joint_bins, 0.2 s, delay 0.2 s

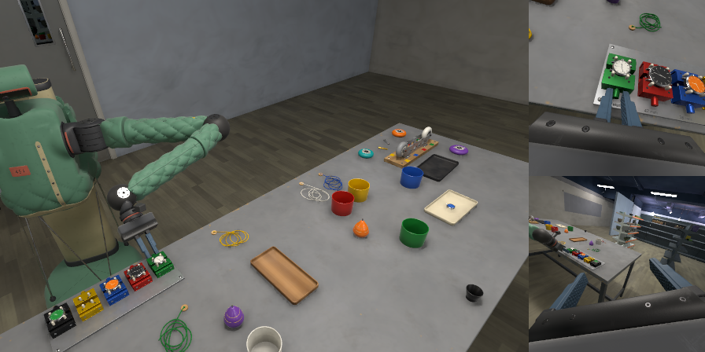R joints 31 42 13 134 -97 68 -24, 623 -312 296, 68 73 -7, 68 -59 44, 110. L joints 97 69 -101 128 -140 76 84, 743 371 24, 72 22 -66, 29 -96 -1, 16. Torso joints 486. Base. Camera 1558 427 768, -78 32 -54, 40 91 -4

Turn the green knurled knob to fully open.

128 128 128 128 128 128 128 255 129 129 129 128 130 129 127 36 128 128 128 128
